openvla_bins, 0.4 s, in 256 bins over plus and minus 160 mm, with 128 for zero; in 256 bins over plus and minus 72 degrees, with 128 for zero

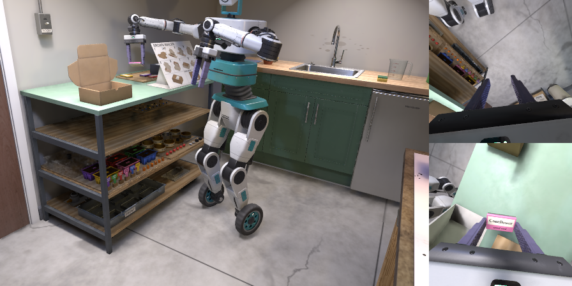R -491 -506 2067, 2 98 18, -97 -2 22, 79. L -79 -273 1511, -26 94 24, 52 34 -78, 60. Base. Camera 1307, 5 -93 -37

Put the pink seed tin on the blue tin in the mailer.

140 127 32 123 93 132 138 128 128 128 128 128 128 119 128 128 128
